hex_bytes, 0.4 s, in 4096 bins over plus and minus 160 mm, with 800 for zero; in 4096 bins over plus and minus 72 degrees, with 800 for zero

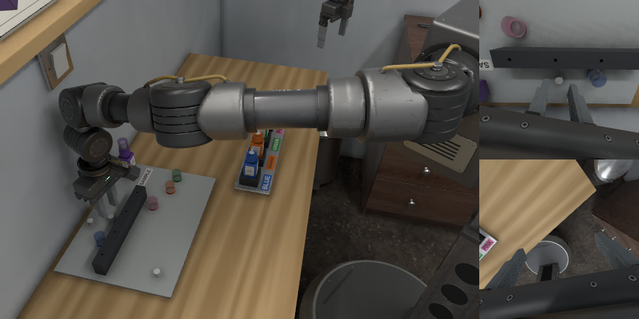R 308 611 1231, 0 100 0, 68 0 73, 110. L -289 757 640, 0 100 0, -43 0 -90, 29. Base. Camera 815, 2 68 73, 100 -3 0

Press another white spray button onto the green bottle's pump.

8008008008008008000008068008237FE7FF7ECBC1800800800
